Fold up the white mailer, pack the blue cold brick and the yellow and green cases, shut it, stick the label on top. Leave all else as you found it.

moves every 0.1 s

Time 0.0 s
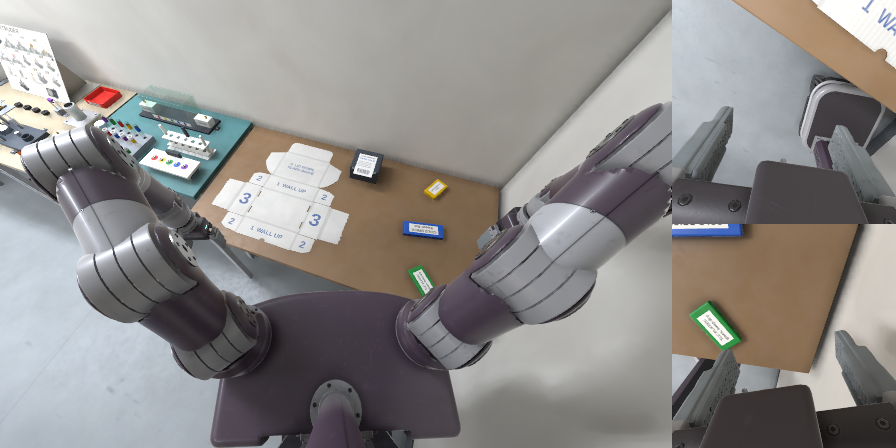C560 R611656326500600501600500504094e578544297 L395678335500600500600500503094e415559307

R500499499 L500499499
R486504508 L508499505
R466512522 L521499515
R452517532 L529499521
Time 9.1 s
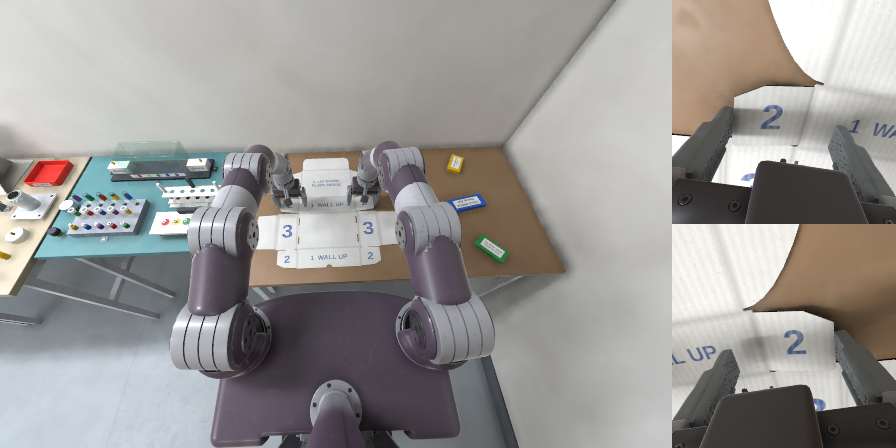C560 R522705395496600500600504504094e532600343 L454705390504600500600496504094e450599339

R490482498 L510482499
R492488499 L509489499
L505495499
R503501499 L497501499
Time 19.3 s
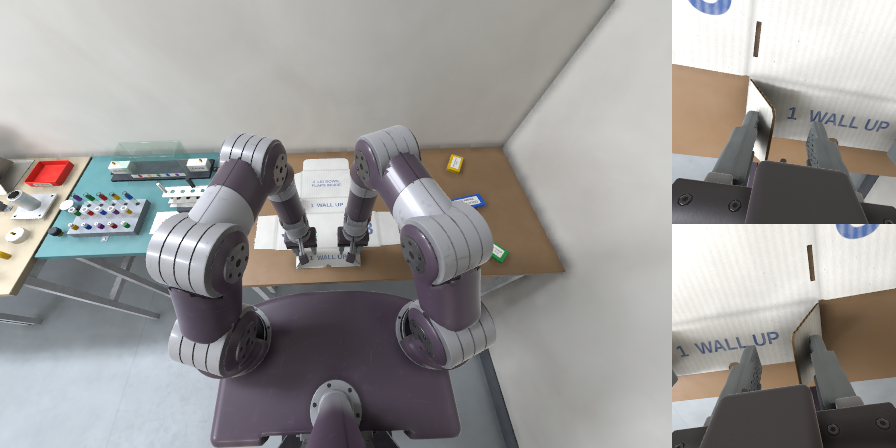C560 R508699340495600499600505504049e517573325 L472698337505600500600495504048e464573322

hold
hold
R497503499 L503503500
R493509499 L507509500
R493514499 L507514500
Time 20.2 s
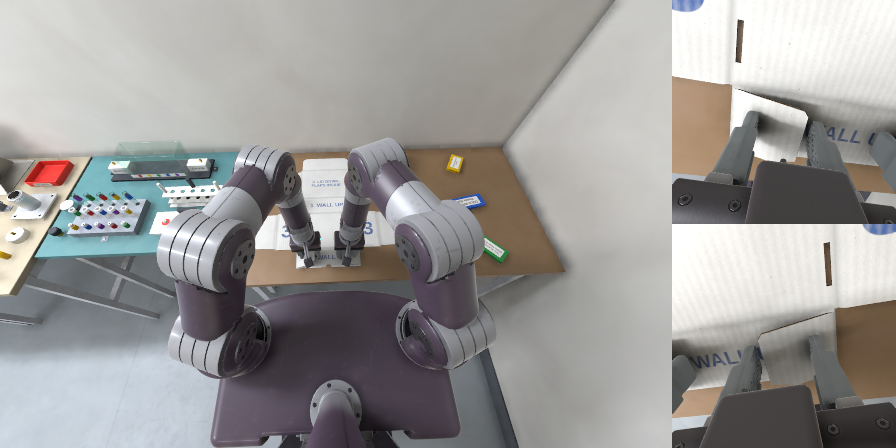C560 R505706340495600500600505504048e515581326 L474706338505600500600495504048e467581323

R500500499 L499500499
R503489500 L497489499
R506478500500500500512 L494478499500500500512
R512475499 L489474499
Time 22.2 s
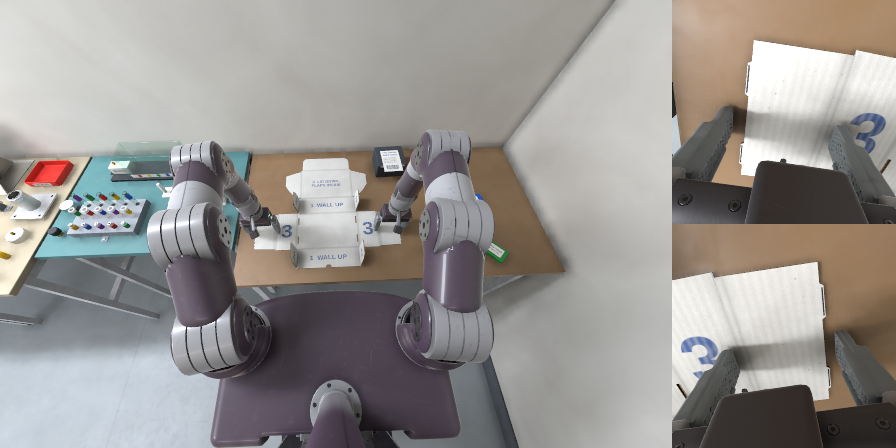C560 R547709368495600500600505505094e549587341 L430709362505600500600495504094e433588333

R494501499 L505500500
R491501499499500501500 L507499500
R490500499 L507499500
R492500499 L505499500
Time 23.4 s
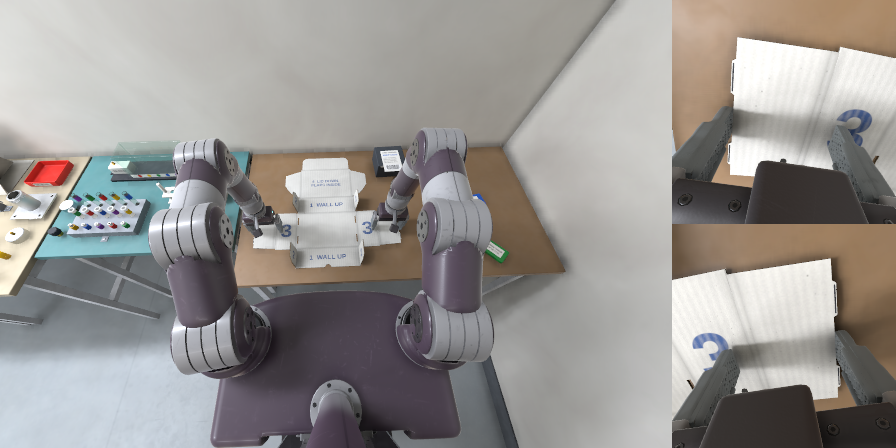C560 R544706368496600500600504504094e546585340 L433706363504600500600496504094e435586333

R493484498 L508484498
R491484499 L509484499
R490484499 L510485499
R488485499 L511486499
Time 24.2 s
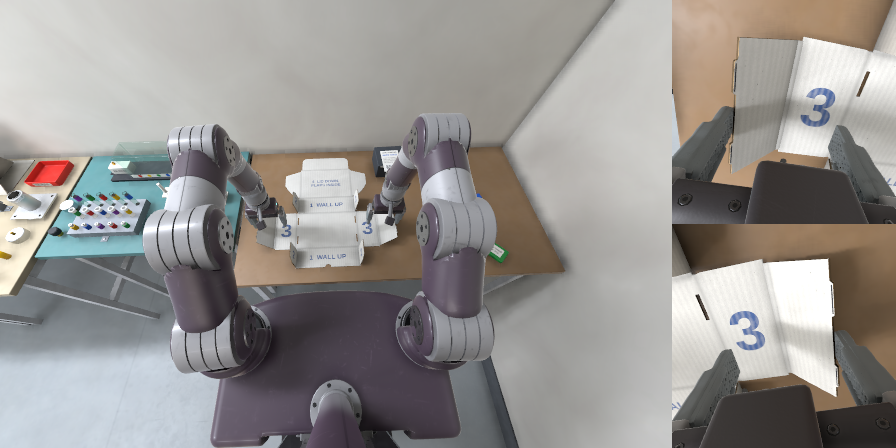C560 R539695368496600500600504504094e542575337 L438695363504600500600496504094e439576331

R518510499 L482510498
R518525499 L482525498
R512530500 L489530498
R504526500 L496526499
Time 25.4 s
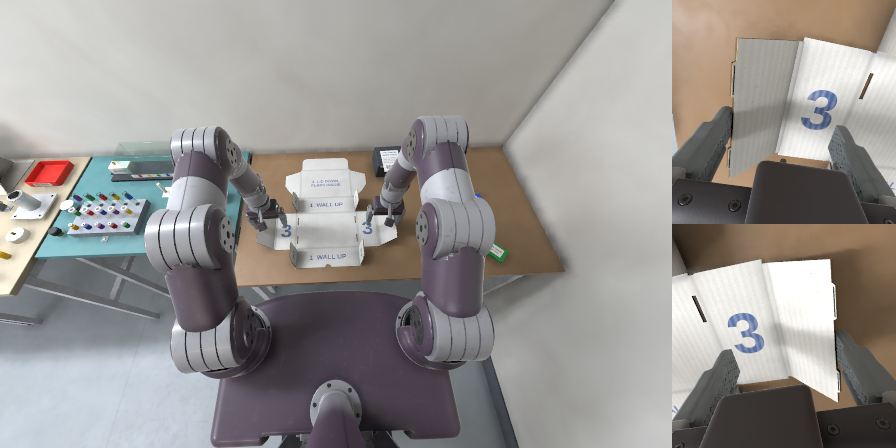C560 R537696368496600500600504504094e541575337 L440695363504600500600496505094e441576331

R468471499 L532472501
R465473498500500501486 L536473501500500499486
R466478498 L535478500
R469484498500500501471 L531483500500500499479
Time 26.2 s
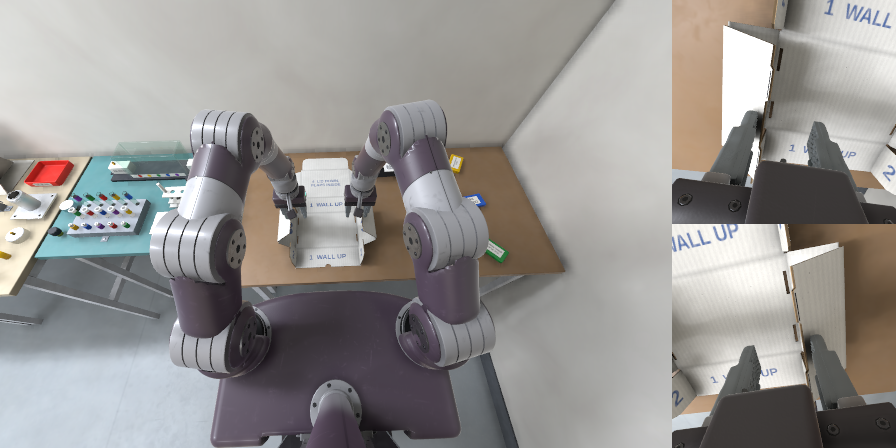C560 R512681367495600500600505504050e525565330 L464681364505600500600495504050e456566326

R483504499 L518504499
R485507499500500500508 L515507500500500499508
R503502499 L497502499
R526493500500499501507 L473493498500500500506
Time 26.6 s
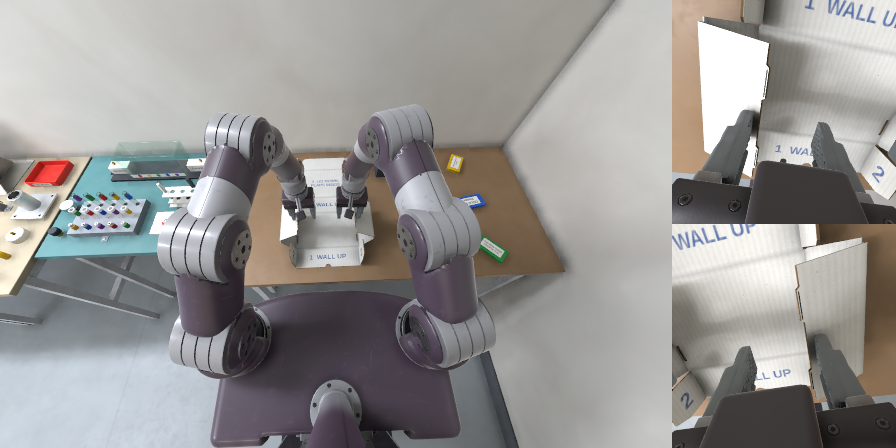C560 R508683367496600500600504504059e523567330 L469683364505600500600495504059e459567326

R541489500 L459489497
R546492500500500500506 L454492497500500500505
R547496500 L453496497
R546498501500500500500 L453498497
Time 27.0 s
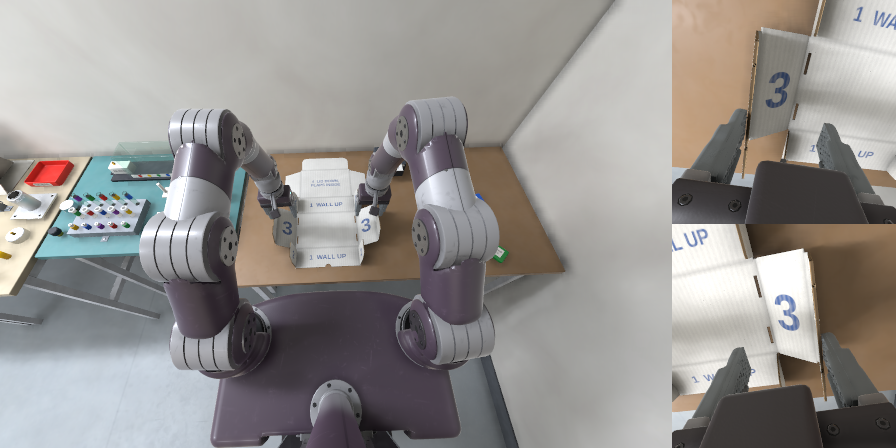C560 R527680367495600500600505504071e535564331 L450680364506600500600494504070e447564325

R533499500 L467499497
R516499499 L485499498
hold
L499499499
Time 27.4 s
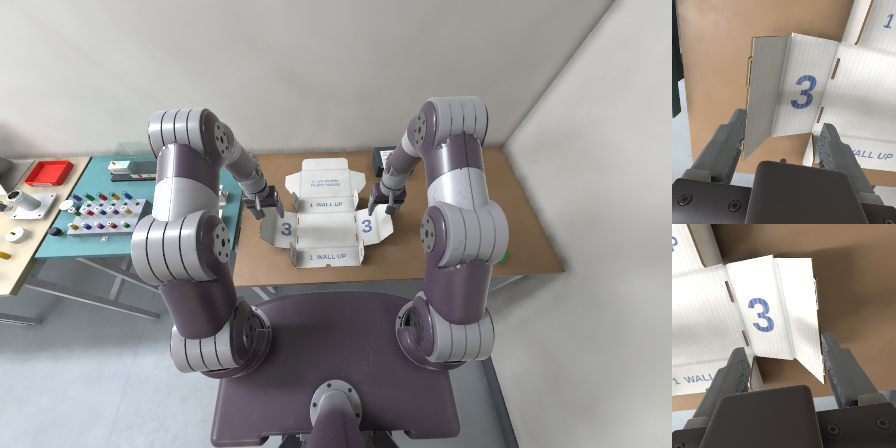C560 R535680368495600500600505504071e541563331 L442680363505600500600495504070e442564325

R499500499500500500509 L500499498500500500493
R487499498501489500500 L507501485
R470496497501473499514 L517502466500500500491
R459495496501463499500 L524503454
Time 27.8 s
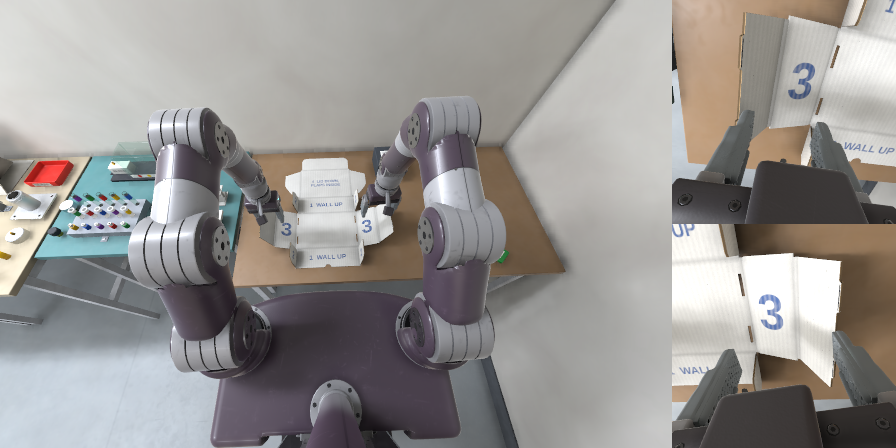C560 R529680367495600499597505523090e536563330 L445681356505600500600495504056e444562322

R457496496501460499504 L525505451500500500496
R459501496501461499500 L526511454501500501500
R460508497501461500500 L526518458502500503497
R462515497501461500500 L522521467502499504500
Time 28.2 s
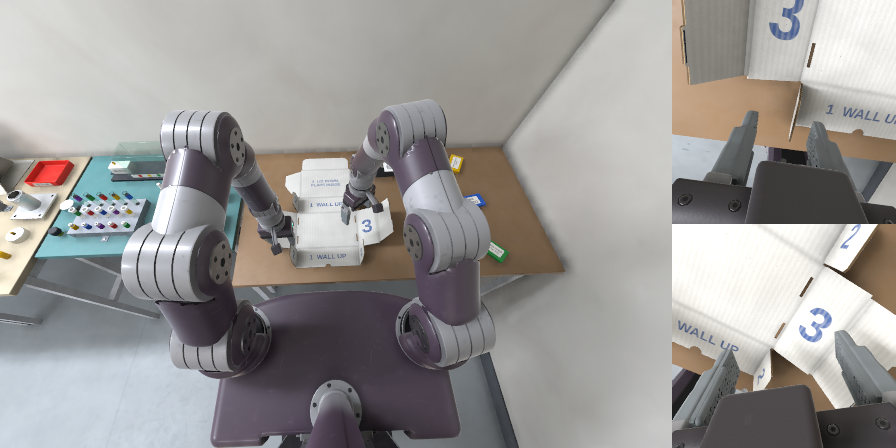C560 R511680366498600499568502573094e524565330 L456685338503600502600497504049e453561319

R464521497501460500500 L516521477501499503500
R465524497501461500500 L509519488501500501500
R465526496501461500500 L504516496
R470530496501468500500 L501513499
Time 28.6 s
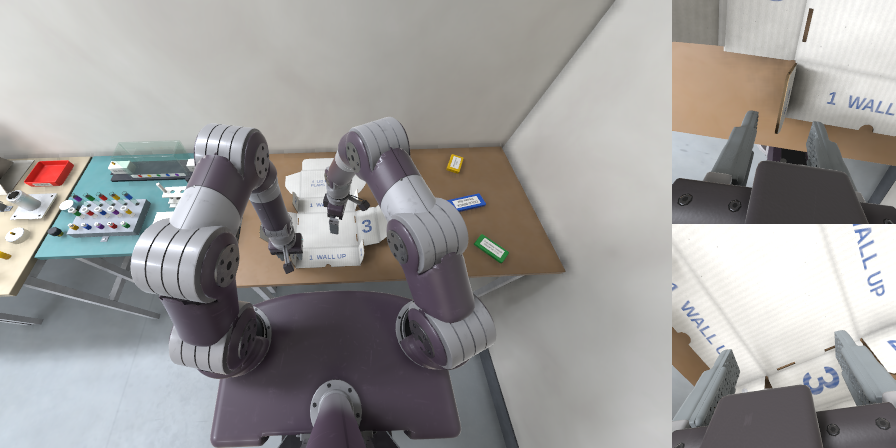C560 R496690365500600499516501599094e513575330 L460694331500600504600500505049e458568319

R478537497501479500500 L500513499500500500497
R487538498501489500500 L500514500
R495535499 L501514501
R499527500 L501514500
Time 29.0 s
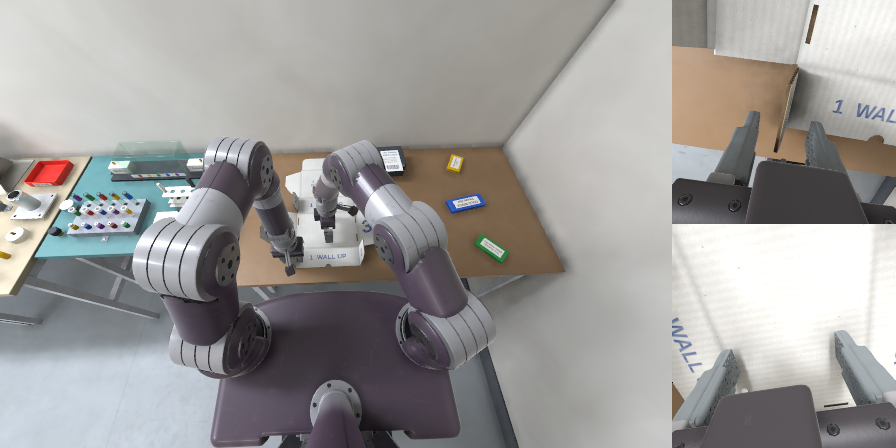C560 R489706364501600500495500600094e506589332 L460701331500600503600500505046e459574320

R500519499 L501514499
R501511499 L500509499
R501511498
hold
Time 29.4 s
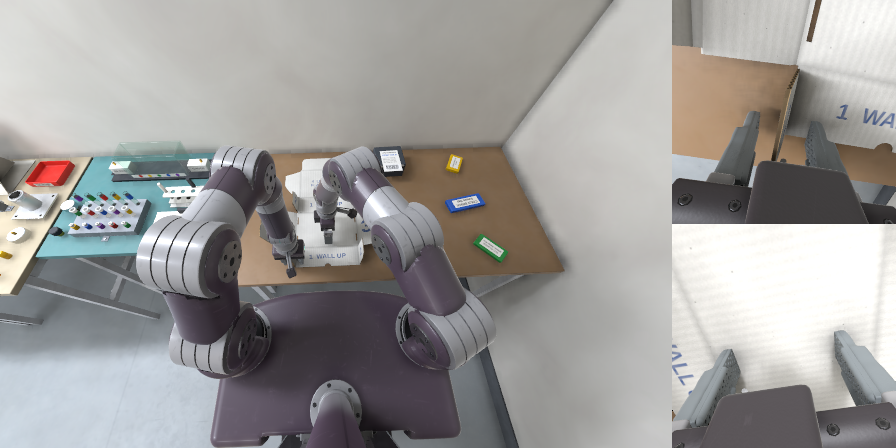C560 R488709366500600501495499600093e506592334 L460705332500600504600500505046e458579322

L500500501
L500500501500500500476
L501500502
L502500503500500500478
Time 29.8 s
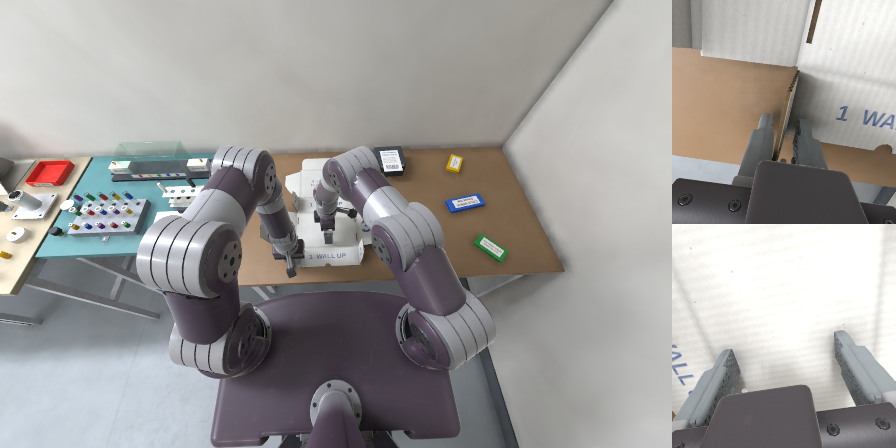C560 R488709365500600501495499600093e506592334 L460705332500600504600500505022e458579322

L502501503
hold
L501500501
hold
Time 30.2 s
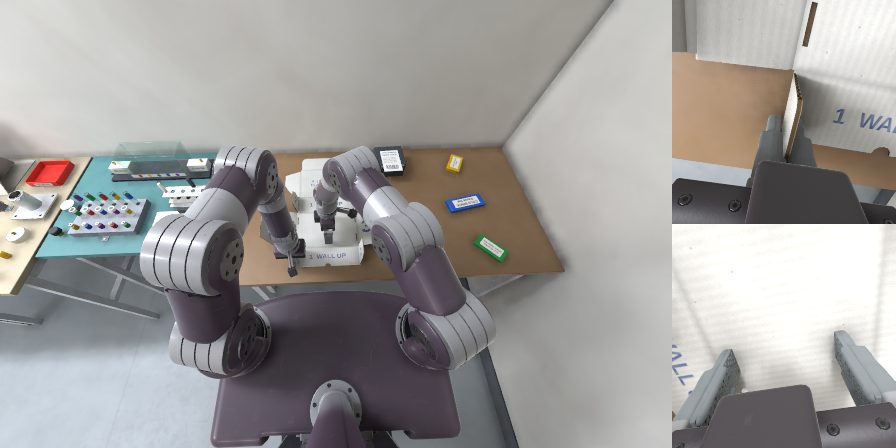C560 R488709365500600501495499600093e506592334 L461705333500600504600500505008e459579323

hold
L500500500500500500503
L500498502499500500503
L499496504498500500496
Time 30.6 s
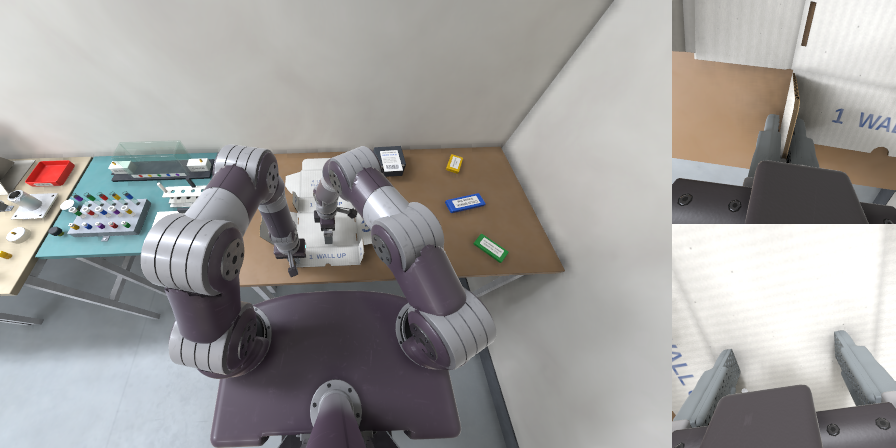C560 R488709365500600501495499600093e506592334 L461705333500600503600500505011e459579323

L499493507497500500500
L499490511497500499500
L499488515496500499500
L499487518494500500497
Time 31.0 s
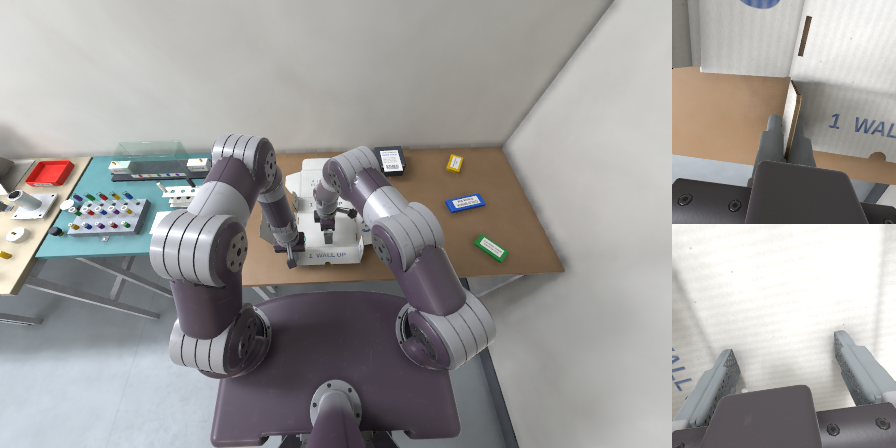C560 R488709365500600501495499600093e506592334 L461702336501600497600499504008e458576327

L499489520493499500505
L500489524493499500500
L500491525493499499500
L500495525492499499500
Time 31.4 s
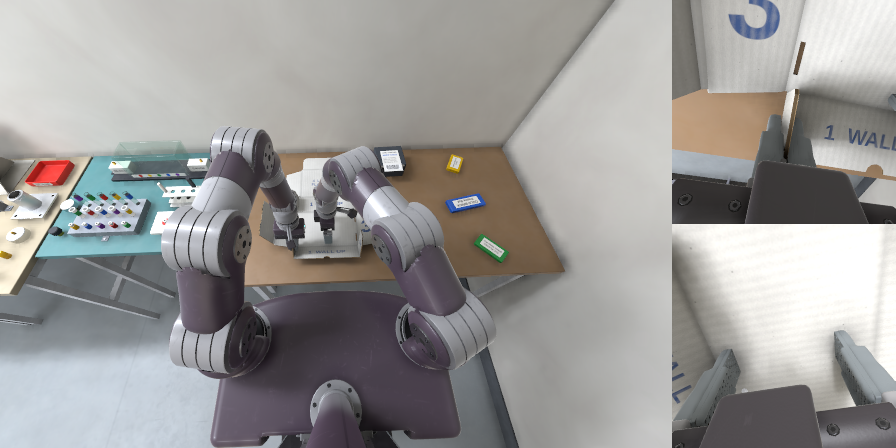C560 R488709366500600501496499600093e506592334 L461699342500599484600500504008e457577331

L500499525493499500500
L500502525495499500500
L500505525497498500500
L500508524499498500500
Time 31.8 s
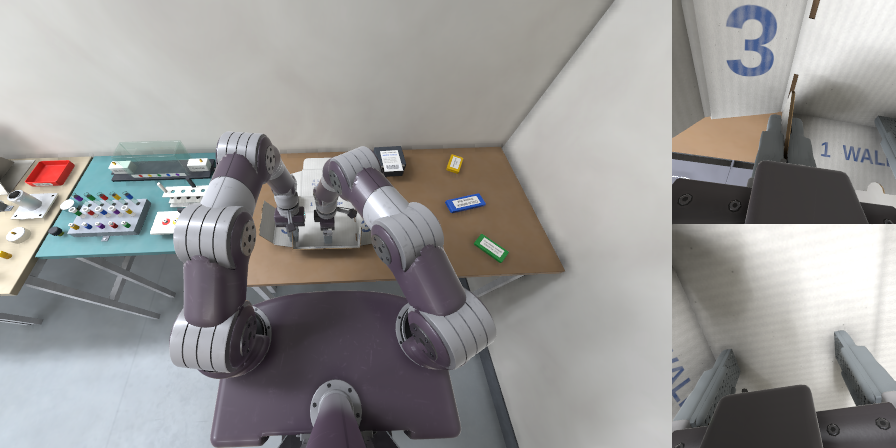C560 R488709366500600501496499600093e506592334 L460700352502596472600500504008e455584336

L500510521
L500510518502499501510
L501509513502500500503
L501506509502500500515
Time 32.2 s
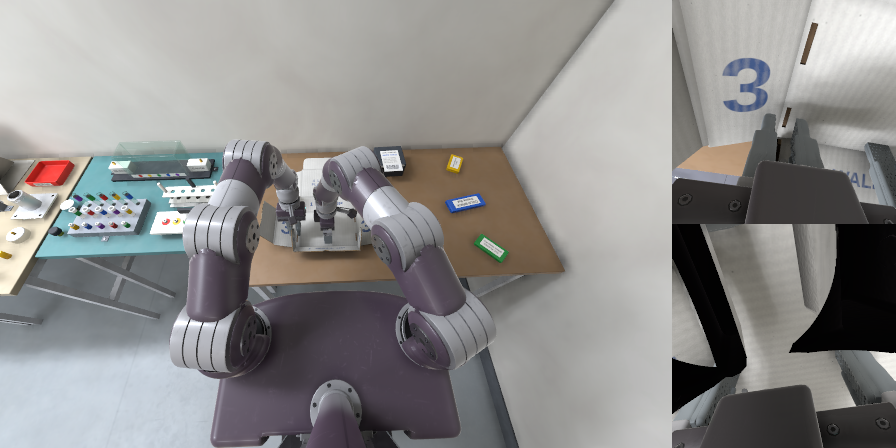C560 R488709366500600501496499600093e506592334 L460703358502596472600500505017e455590338

L499502506503500501500
L498498507507500501528
L498496510512500501500
L497494514516499501525
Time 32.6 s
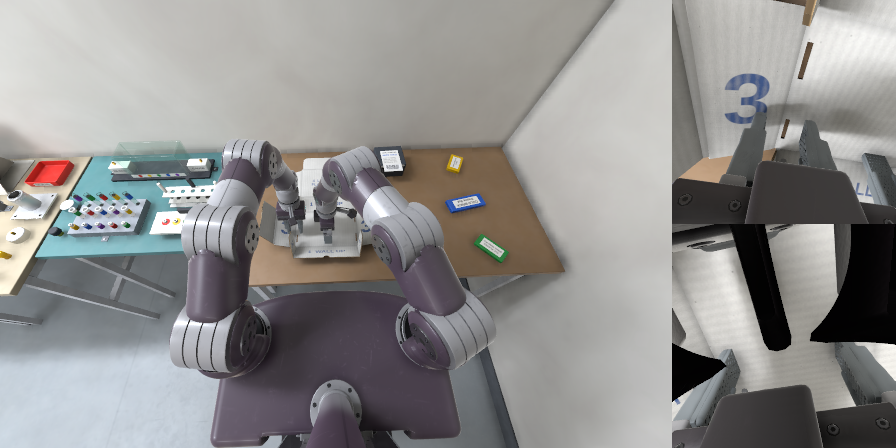C560 R488709366500600501496499600093e506592334 L459704362501598481600500504039e455588337

L496494521516500501500
L496496529513500500500
L497500538509500500500
L498504545505500500500
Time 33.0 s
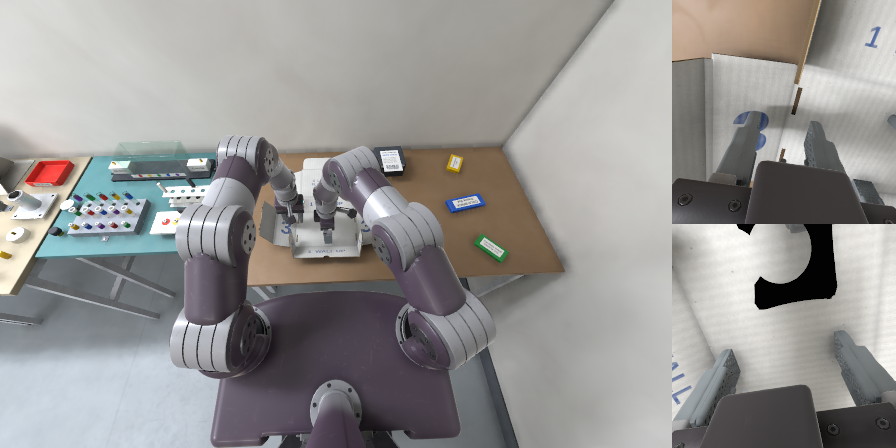C560 R488709366500600501496499600093e506592334 L458702374500600500600500505044e454587337

L498505549503500501500
L498505550503500501487
L499504542503500500500
L500503531502500500474
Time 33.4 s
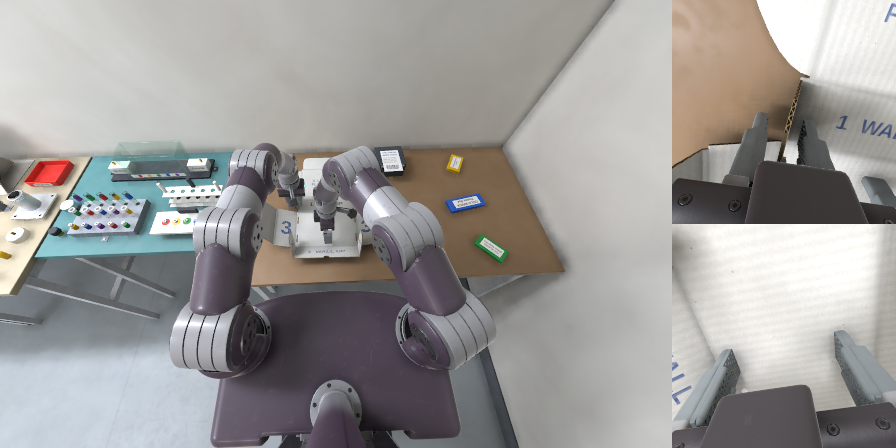C560 R488709365500600501496499600093e506592333 L457705394500600504600500505031e453600341

L502502519
Re499509500 L503501508e501503505
L502500501501500500500
hold
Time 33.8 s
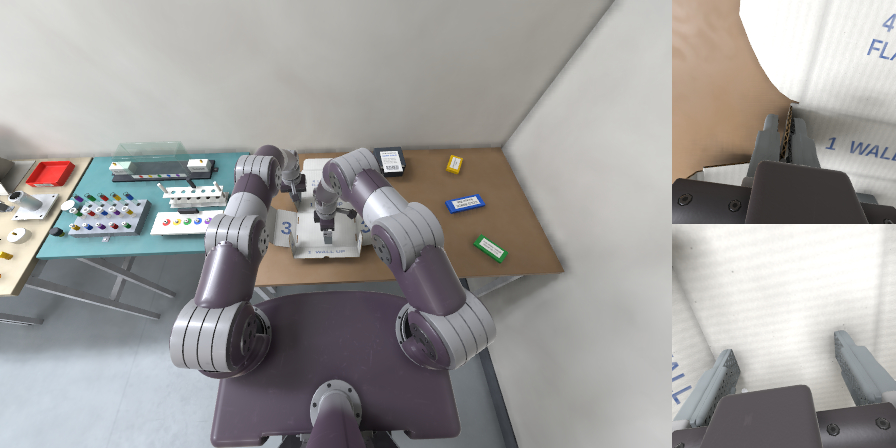C560 R488710365500600501496499600093e506593333 L458706399500600505600500505013e454605343

hold
L500500500500500500494
hold
hold
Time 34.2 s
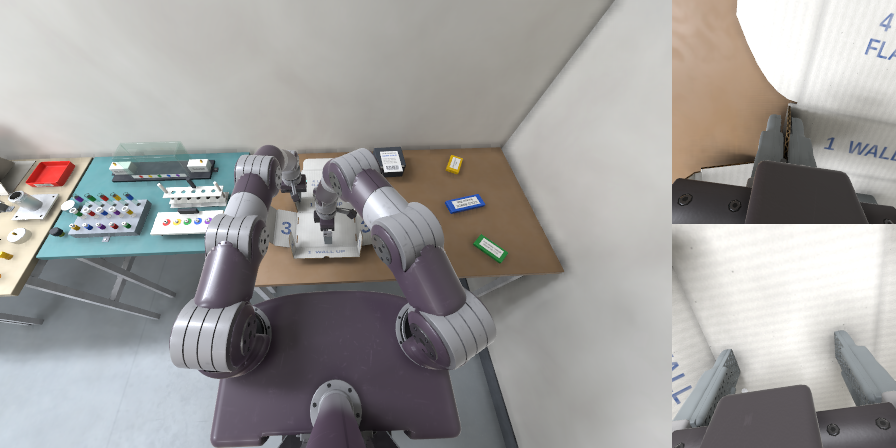C560 R488710365500600501496499600093e506593333 L458706399500600505600500504008e454605343

hold
hold
L498499499500499500497
hold
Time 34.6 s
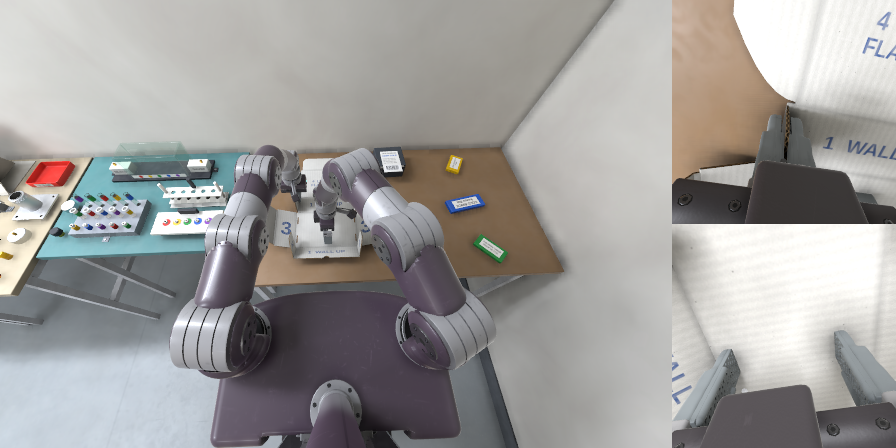C560 R488710365500600501496499600093e506593333 L458706399501600505600499504007e454605343

L498496496
L499492493501499501500
L500488489502499501500
L501485485502500501500
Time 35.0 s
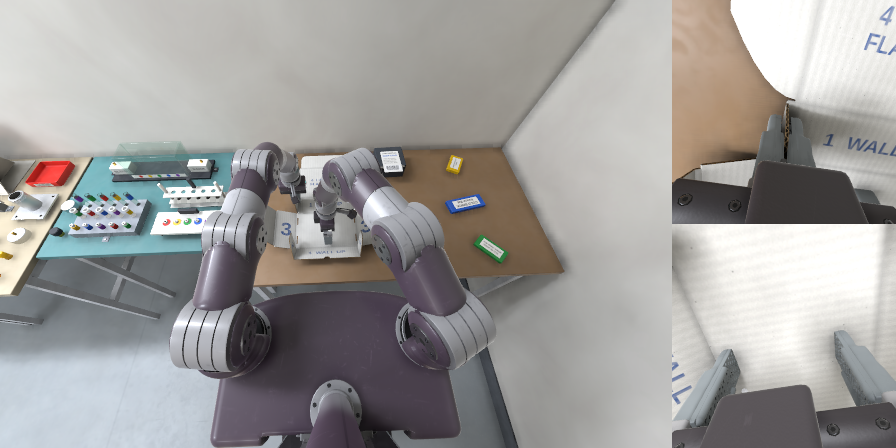C560 R488710365500600501494499600093e506593333 L458705396500600508600499505007e454599342

L501485482503500501500
L501486480505500501505
L502488478506500501500
L502490477506500501500
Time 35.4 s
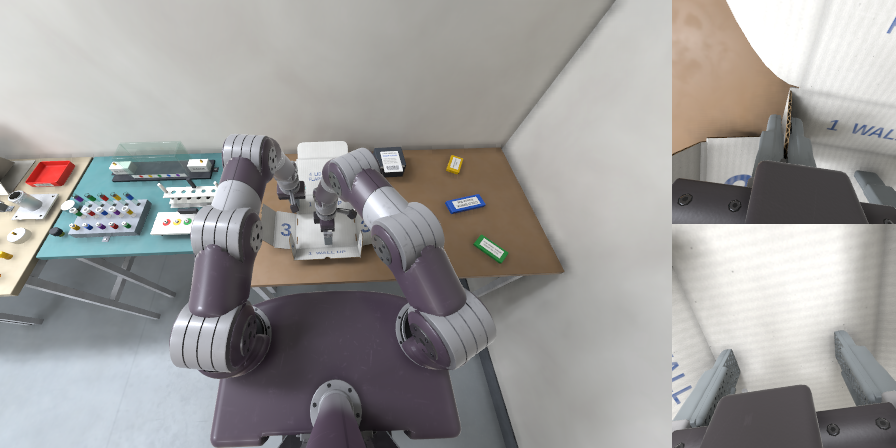C560 R488710365500600501493499600093e506593333 L458701389499598518600500505007e455587339

L501494478506500501500
L501497478506500501500
L502501476505501501500
L502505475503501501500
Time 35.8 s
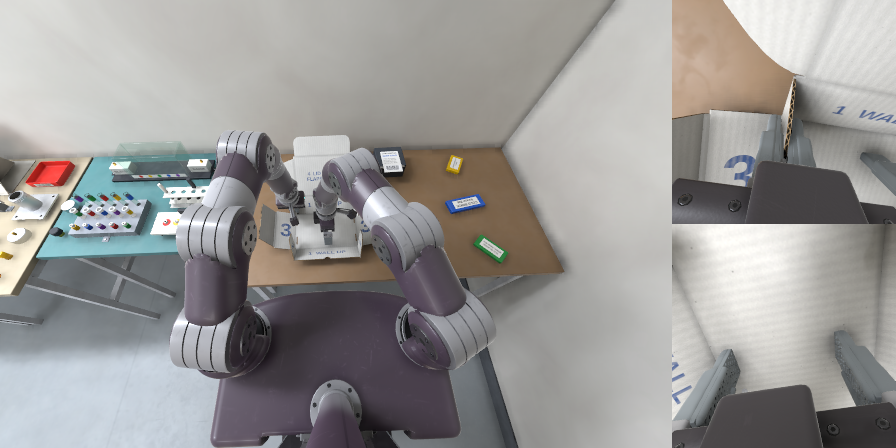C560 R488710365500600501493499600093e506593333 L459700382499596529600499505008e456583334

L502509474
L502512476499500501500
L502514479
L502515482
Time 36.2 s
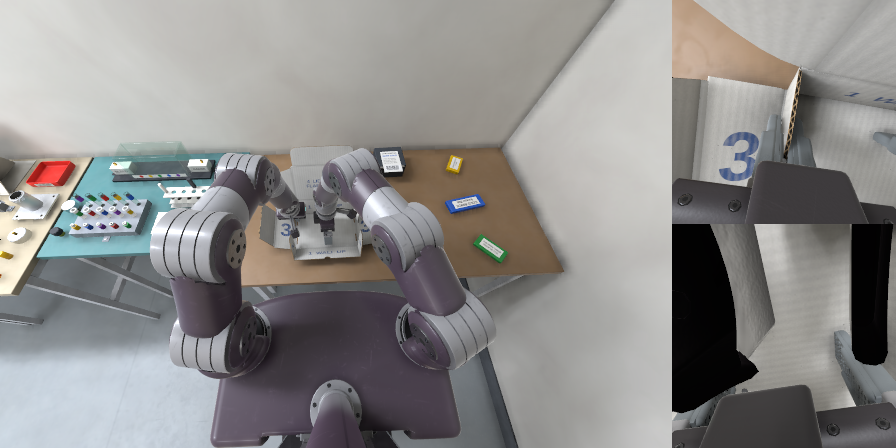C560 R488710365500600501493499600093e506593334 L459704374499595531600499505007e456587325

L501512488
L501507493
hold
hold
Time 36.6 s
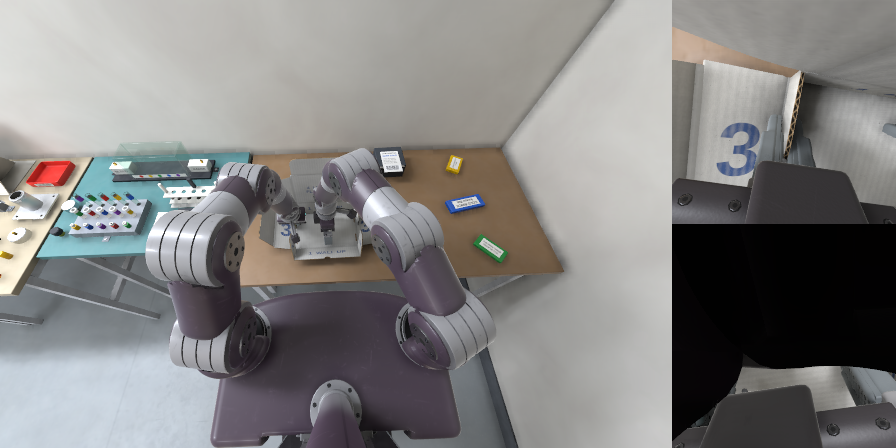C560 R488710365500600501493499600093e506593334 L460706372499595530600499505007e456590323

R504497498
R506483494
R511469483499502500500
R519464470498501500500
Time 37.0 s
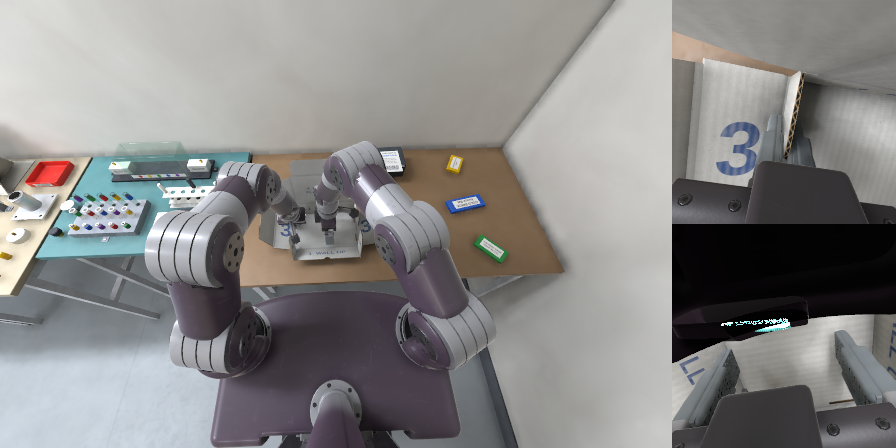C560 R490703361500600500495500600094e507585331 L459706371499596530600500505007e456589322

R525466464
R529470467497501500500
R536481478
R543493489
